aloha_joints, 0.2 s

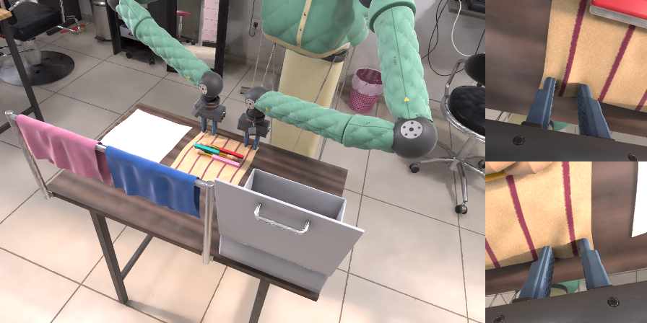R joints 65 41 -106 123 54 -75 73, 497 -98 773, 0 0 -100, 28 -96 0, 30. L joints 59 40 -103 126 51 -79 109, 452 74 773, 0 0 -100, 28 -96 0, 26. Torso joints 780. Camera 1330 587 1653, -62 -38 -69, -60 80 10
[1.038, 0.695, -1.804, 2.205, 0.882, -1.387, 1.909, 0.24, 1.130, 0.723, -1.854, 2.149, 0.951, -1.304, 1.275, 0.27, 0.780]

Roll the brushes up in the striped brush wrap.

[1.037, 0.690, -1.802, 2.201, 0.884, -1.388, 1.909, 0.21, 1.126, 0.717, -1.854, 2.146, 0.949, -1.304, 1.278, 0.23, 0.780]
